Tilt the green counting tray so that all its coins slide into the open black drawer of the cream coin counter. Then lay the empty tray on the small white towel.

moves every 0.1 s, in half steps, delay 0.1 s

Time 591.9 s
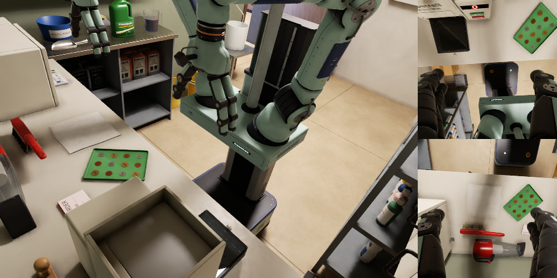C538 R412586472500600500571500429152t500408677i515590678m485590678e466529541 L507590394500600500429500571152t500592677i515409678m485409678e589524427

hold
R504508493500504500500 L507500494
R512520481500508500500 L515498486
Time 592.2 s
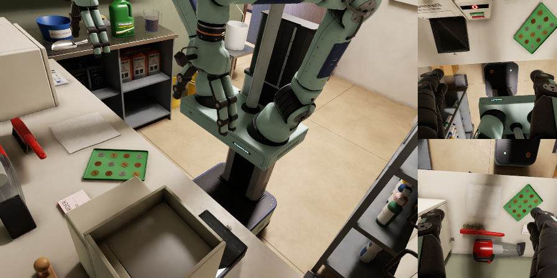C538 R412586472500600500570500428152t500408677i515590678m485590678e466529541 L507590394500600500429500571152t500592677i515409678m485409678e590524427

R521536466500512500500 L531496472
R528548454500518500500 L547496456
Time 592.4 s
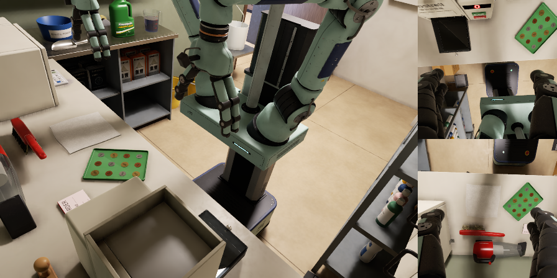C538 R414590468500600500567500425152t500408677i515590678m485590678e466529540 L510589391500600500429500571152t500592677i515409678m485409678e591524427

R534560443500522500500 L562496440
R538568434500526500500 L576494429
